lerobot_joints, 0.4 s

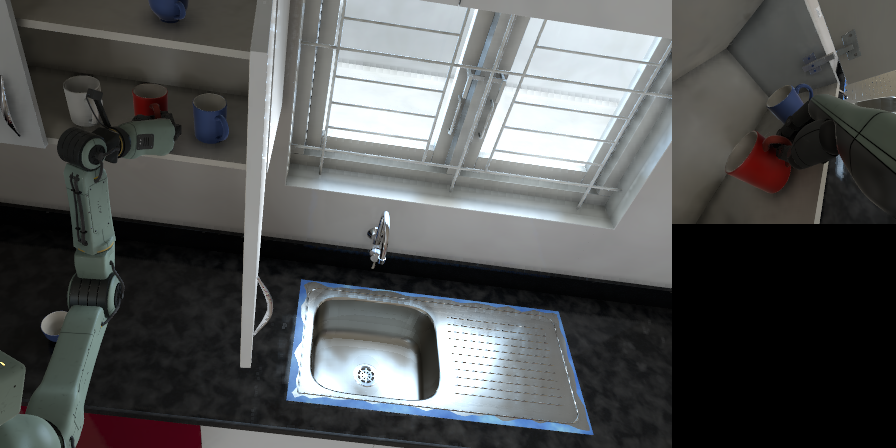R joints -49 86 84 -29 -103 87, 629 498 692, 49 79 -37, 82 -56 -11, 0, tips 19 53 147, 31 64 150, 8 70 150, -13 52 67. Torso joints 564. Camera 96 -561 1509, 55 47 -69, 74 -66 13
{"j1.pos": -49.0, "j2.pos": 86.4, "j3.pos": 83.8, "j4.pos": -29.2, "j5.pos": -102.6, "j6.pos": 87.0, "grip.pos": 0, "thumb_x.pos": 18.5, "thumb_y.pos": 53.3, "thumb_z.pos": 147.1, "index_x.pos": 31.2, "index_y.pos": 64.3, "index_z.pos": 150.2, "middle_x.pos": 8.4, "middle_y.pos": 69.6, "middle_z.pos": 149.9, "ring_x.pos": -13.4, "ring_y.pos": 51.8, "ring_z.pos": 67.4, "t1.pos": 563.9}

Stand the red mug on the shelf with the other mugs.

{"j1.pos": -49.0, "j2.pos": 85.8, "j3.pos": 84.7, "j4.pos": -30.1, "j5.pos": -103.6, "j6.pos": 85.6, "grip.pos": 0, "thumb_x.pos": 20.0, "thumb_y.pos": 52.8, "thumb_z.pos": 147.0, "index_x.pos": 30.8, "index_y.pos": 61.7, "index_z.pos": 149.7, "middle_x.pos": 7.8, "middle_y.pos": 66.6, "middle_z.pos": 148.3, "ring_x.pos": -13.4, "ring_y.pos": 50.1, "ring_z.pos": 70.1, "t1.pos": 563.9}
